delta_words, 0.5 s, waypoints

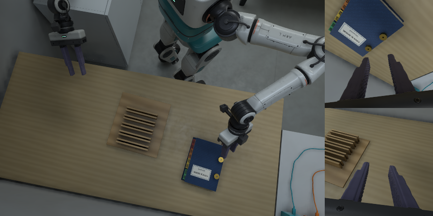R -360 880 324, 8 64 -77, -99 13 0, 41. L 272 926 -8, 4 87 -50, 82 25 51, 38. Base. Camera 1106, 0 98 19, 100 0 0

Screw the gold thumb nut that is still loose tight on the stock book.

done
